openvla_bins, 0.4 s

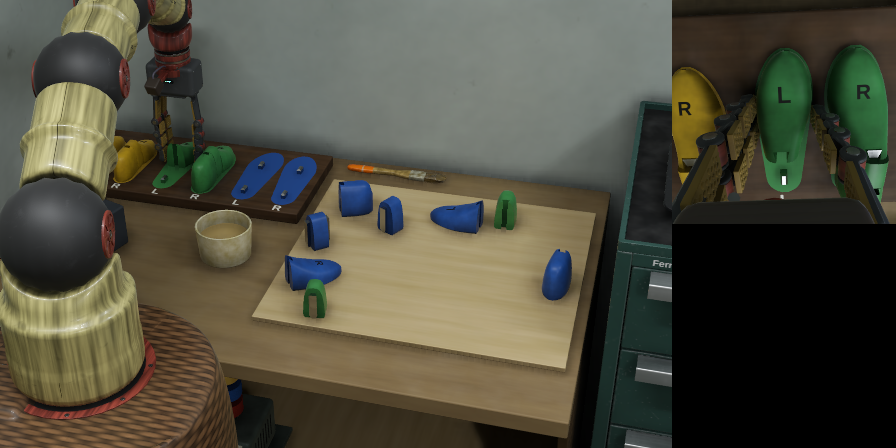R -290 -142 2110, 2 85 53, 96 14 -25, 51. Base. Camera 1822, -2 -85 -53

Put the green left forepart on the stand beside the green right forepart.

129 128 128 128 128 128 127 128 128 128
